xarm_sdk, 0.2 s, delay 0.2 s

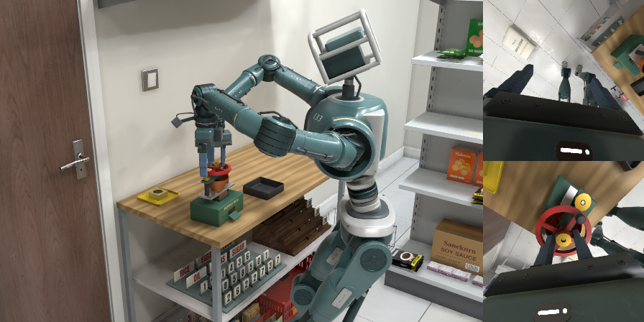R 478 -141 213, 0 0 -100, -94 -33 0, 37. L 442 237 354, 0 0 -100, 0 -100 0, 110. Base. Camera 181 1635 904, 11 -93 -35, -99 -11 0
right.set_servo_cartesian([478.5, -141.1, 212.9, 179.7, 0.0, -70.6])
right.set_gripper_position(283)
left.set_servo_cartesian([441.9, 237.4, 353.9, -179.9, 0.0, 0.0])
left.set_gripper_position(850)
base.move(0.0, 0.0, 0.0)

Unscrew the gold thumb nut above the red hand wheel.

right.set_servo_cartesian([478.1, -140.9, 212.9, 179.7, -0.2, -64.6])
right.set_gripper_position(0)
left.set_servo_cartesian([441.9, 237.5, 353.8, -180.0, 0.0, 0.0])
